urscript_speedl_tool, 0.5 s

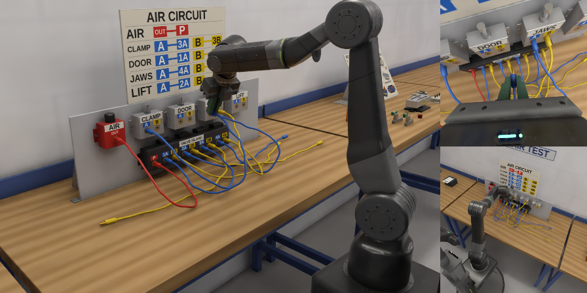R -28 333 1271, -27 87 42, 83 -1 55, 12. Base. Camera 555, 0 34 94, 100 1 0

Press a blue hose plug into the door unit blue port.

speedl(in_tool([0.028, -0.101, 0.095, 0.16, -0.02, -0.29]), a=5)
rq_move(255)
set_base([0.000, 0.000, 0.000])
